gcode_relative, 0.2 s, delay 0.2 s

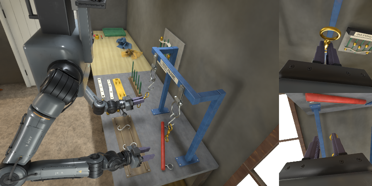R 408 -270 154, 90 33 -28, -35 93 -3, 36. L 406 112 179, 97 21 13, -22 98 0, 12. Base. Camera 238 -751 941, 13 77 -63, 99 -9 9

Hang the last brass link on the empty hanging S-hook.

T1 G91 G1 X-4.8 Y-1.5 Z-15.9 A-2.3 B7.9 C1.2 S35.6
T2 G91 G1 X15.9 Y0.9 Z17.9 A1.9 B-7.7 C-0.2 S0.1
